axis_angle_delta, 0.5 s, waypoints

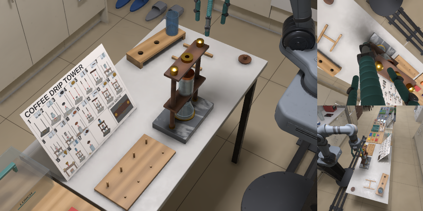R 483 44 382, 0 0 -100, -99 14 0, 87. Base. Camera -72 1194 1369, 37 -56 -74, -83 -55 0

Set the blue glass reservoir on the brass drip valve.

position: 0.0 0.2 0.0; rotation: -0.98 0.09 0.17 0.1
base: 0.0 -2.0 -0.1
